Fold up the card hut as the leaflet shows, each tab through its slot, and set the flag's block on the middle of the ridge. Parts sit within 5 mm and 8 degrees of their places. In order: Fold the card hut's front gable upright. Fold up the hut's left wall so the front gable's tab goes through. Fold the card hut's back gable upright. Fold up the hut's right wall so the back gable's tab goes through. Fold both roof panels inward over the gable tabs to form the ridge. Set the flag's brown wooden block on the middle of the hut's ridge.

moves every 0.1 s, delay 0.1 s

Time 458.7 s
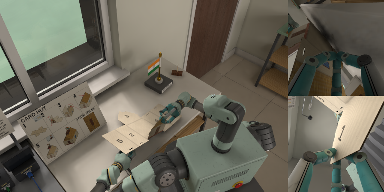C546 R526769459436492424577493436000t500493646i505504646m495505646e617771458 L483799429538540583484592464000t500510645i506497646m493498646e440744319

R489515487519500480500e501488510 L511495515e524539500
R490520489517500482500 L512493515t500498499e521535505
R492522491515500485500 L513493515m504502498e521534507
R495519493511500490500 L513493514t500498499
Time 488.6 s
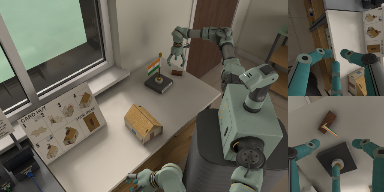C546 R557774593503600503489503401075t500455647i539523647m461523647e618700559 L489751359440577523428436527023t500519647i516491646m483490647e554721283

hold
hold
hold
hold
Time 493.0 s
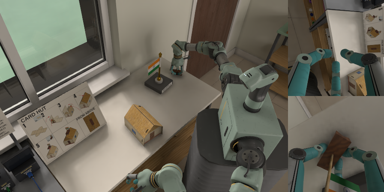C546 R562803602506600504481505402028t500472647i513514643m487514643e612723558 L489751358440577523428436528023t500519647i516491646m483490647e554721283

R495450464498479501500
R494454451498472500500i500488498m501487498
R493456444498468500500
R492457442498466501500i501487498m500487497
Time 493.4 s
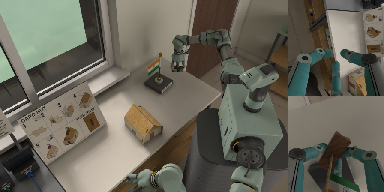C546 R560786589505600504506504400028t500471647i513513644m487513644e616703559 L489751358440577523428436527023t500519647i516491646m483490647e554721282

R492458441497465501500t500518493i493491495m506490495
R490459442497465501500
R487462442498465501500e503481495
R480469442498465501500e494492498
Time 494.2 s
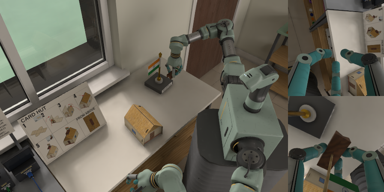C546 R547764548500600504579502439028t500471647i512514643m488514644e615686556 L489751358440577523428436527023t500519647i516491646m483490647e554721283

R464488444499467502500
R463488441499466502500
R462488440499466502500
R462487439499465502500
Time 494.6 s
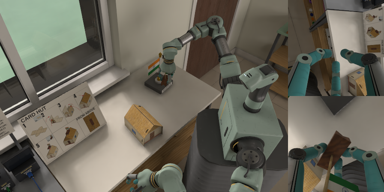C546 R534760529498600503597502475028t500471647i512514643m488514644e599679553 L489751358440577523428436527023t500519647i516491646m483490647e554721283

R462487440500465502500
R462487441500465502500
R462488442500466502500
R463493441500466502500
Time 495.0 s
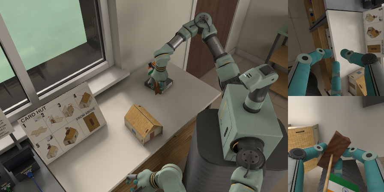C546 R520756507496600502598503518028t500471647i512514643m488514644e579669542 L489751358440577523428436527023t500519647i516491646m483490647e554721283

R465500440501466502500
R467508441501471502500e447501460
R469514442501477502500e449508460
R474519452500486502500e456518469
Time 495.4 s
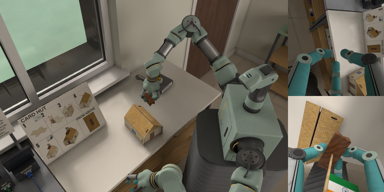C546 R508757486494600502584504554028t500471647i512514643m488514644e561665528 L489751358440577523428436527023t500519647i516491646m483490647e554721283

R481523463e464529482
R489518479e477528494
R496509491e488518498
hold
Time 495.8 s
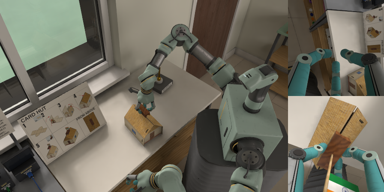C546 R501764473493600502578504562028t500471647i512514643m488514644e547673520 L489751358440577523428436527023t500519647i516491646m483490647e554720282

hold
hold
hold
hold
R501500501i495490496
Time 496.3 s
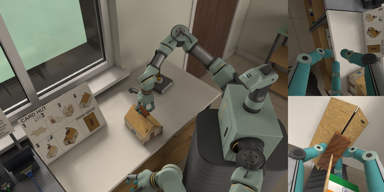C546 R501764473493600501579505562028t500471647i512514643m488514644e547674520 L489751358440577523428436527023t500519647i516491646m483490647e554721282

R501500502 L501498501
R501500502
hold
hold
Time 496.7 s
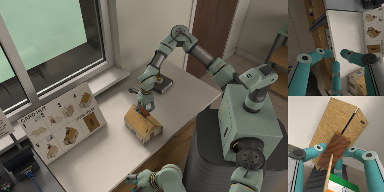C546 R501765473493600501579505562028t500471647i513514643m488514643e547674520 L489751358440577523428436527023t500519647i516491646m483490647e554721282

R501505502499499501500
R502511502498499502500
R502515502
R502513502499499502500
R501510501
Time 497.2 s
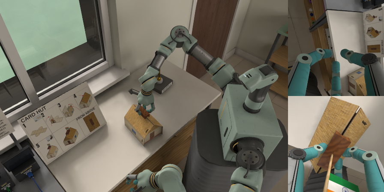C546 R501767474491600500578507562028t500471647i513514643m488514643e547676521 L489751358440577523428436527023t500519647i516491646m483490647e554721282

R501507500
R501504500500500500500
R501502500
hold
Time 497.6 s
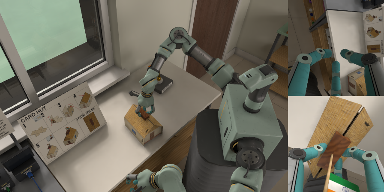C546 R501772474490600499577508563028t500471647i513514643m488513643e546678522 L489751358440577523428436527023t500519647i516491646m483490647e554721282

hold
Rt500509497i497495498m503495498
Rt500501500i500500501m500500501
R501499501t500499500i501501500m499501500
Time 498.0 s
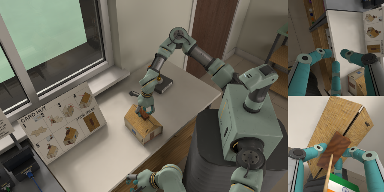C546 R501772474490600499578508563028t500471648i512514643m488514643e546678522 L489751358440577523428436527023t500519647i516491646m483490647e554721282

Rt500497500i503501500m497501500
R501498501t500497500i504501500m496501500
R501495500t500493499i511504501m488504501
R501480500t500487499i520507503m480507503
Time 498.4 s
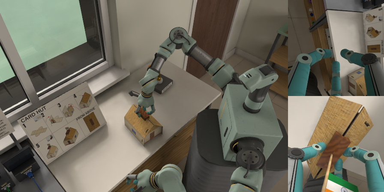C546 R501772474491600499578508563033t500468648i514515643m486515643e546678522 L489751358440577523428436527023t500519647i516491646m483490647e554721282

R502463500t500490499i519506502m481506502
R502445501i514504502m487504502e516474502
R503437502499501501500t500499500m493502501e521473505
R507440509495501504500
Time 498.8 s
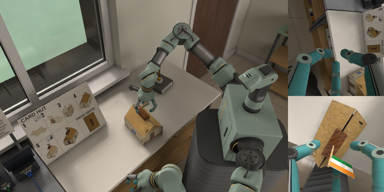C546 R501758474490600499578508563068t500456647i535522646m465521646e549672522 L489751358440577523428436527023t500519647i516491646m483490647e554721282

R513450517489501507500i502500500m498500500
R520465530483500511500
R525475539478500514500
R529482544475500516500
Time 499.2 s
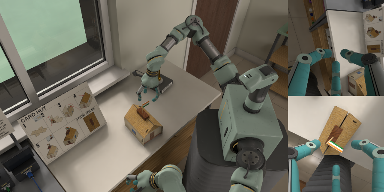C546 R505742480480597485576524560071t500456647i537522646m463522647e564668533 L489751358440577523428436527023t500519647i516491646m483490647e554721282

R529485542475500516500
R521490529482500512500
hold
hold
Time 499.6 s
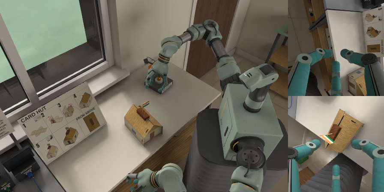C546 R513737492465586462570551550071t500456647i538522646m463522647e592686553 L489751359440577523428436527023t500519647i516491646m483490647e554721282

hold
hold
hold
hold
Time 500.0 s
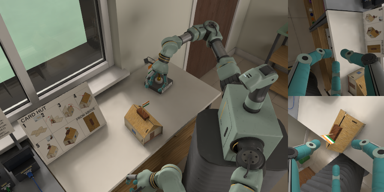C546 R513737493464584460570553549071t500456647i538522646m463522647e594687554 L489751358440577523428436527023t500519647i516491646m483490647e554721283

R503498501
hold
hold
R501498499
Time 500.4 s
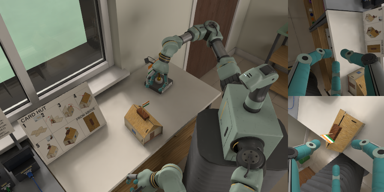C546 R513737493464584460570553549071t500456647i538522646m463522647e594687554 L489751358440577523428436527023t500519647i516491646m483490647e554721283

hold
hold
hold
hold
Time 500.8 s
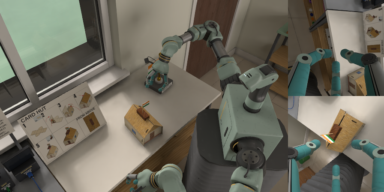C546 R513736493464584460570553549071t500456647i538522646m463522647e594687554 L489751358440577523428436527023t500519647i516491646m483490647e554721283

hold
hold
hold
hold
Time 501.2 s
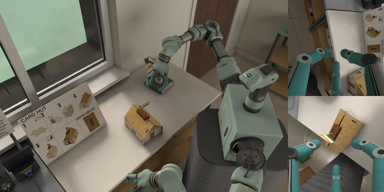C546 R513736493464584460570553549071t500456647i538522646m463522647e594687554 L489751358440577523428436527023t500519647i516491646m483490647e554721283

done
